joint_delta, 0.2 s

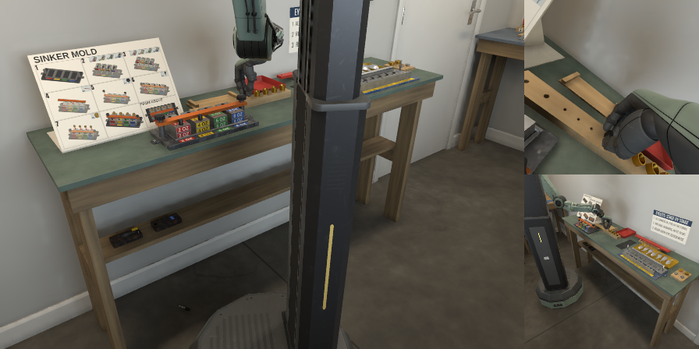R joints 105 26 62 30 -62 -53, 23 -635 920, 1 -2 -100, 50 -86 2, 8, tips 20 42 149, 31 70 150, 8 69 150, -13 48 79. Torso joints 832. Base. Camera 126 900 1420, -9 -87 -49, -99 11 -1

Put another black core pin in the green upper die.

R500500500500500500492t501506498i499496498m500496498r500500497 B500500500
